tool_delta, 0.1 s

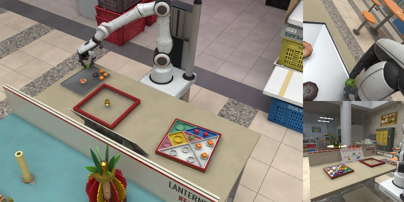R -413 1307 1859, 0 100 0, -100 0 -4, 9, tips 21 43 176, 22 84 178, 9 62 97, -14 57 86, -30 57 78. Base. Camera 1348, 2 66 75, 100 -2 0

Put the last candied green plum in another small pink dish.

R500500481500500500491t501509498i501492497m500500497r500501497l500501498 B500500500
